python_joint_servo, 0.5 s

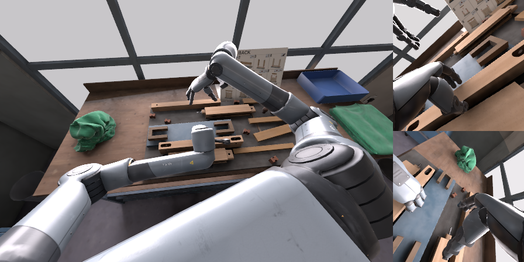R joints 26 59 -17 117 72 -82 -22, 544 -251 203, 4 -23 -97, 48 86 -18, 96, tips 17 -13 122, 29 106 123, 6 107 125, -18 107 121. L joints 53 10 -85 102 14 -86 87, 407 -187 73, 0 0 -100, -95 30 0, 45, tips 16 -16 124, 26 -78 125, 6 -78 124, -15 -78 121. Torso joints 687. Base. Head -24 55. Camera 116 -29 631, 52 -23 -82, -41 -91 0
right.servo_j([0.446, 1.034, -0.304, 2.047, 1.251, -1.436, -0.378])
right.gripper.move(0.096)
right.move_thumb(0.017, -0.013, 0.122)
right.move_index(0.029, 0.106, 0.123)
right.move_middle(0.006, 0.107, 0.125)
right.move_ring(-0.018, 0.107, 0.121)
left.servo_j([0.928, 0.179, -1.489, 1.784, 0.250, -1.494, 1.513])
left.gripper.move(0.045)
left.move_thumb(0.016, -0.016, 0.124)
left.move_index(0.026, -0.078, 0.125)
left.move_middle(0.006, -0.078, 0.124)
left.move_ring(-0.015, -0.078, 0.121)
torso.move(0.687)
base.move(0.000, 0.000, 0.000)
head.move(-0.418, 0.960)

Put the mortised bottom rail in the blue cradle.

right.move_index(0.029, 0.106, 0.124)
left.servo_j([0.914, 0.178, -1.506, 1.761, 0.232, -1.468, 1.520])
left.gripper.move(0.046)
left.move_thumb(0.017, -0.015, 0.124)
left.move_middle(0.006, -0.077, 0.124)
left.move_ring(-0.016, -0.078, 0.121)
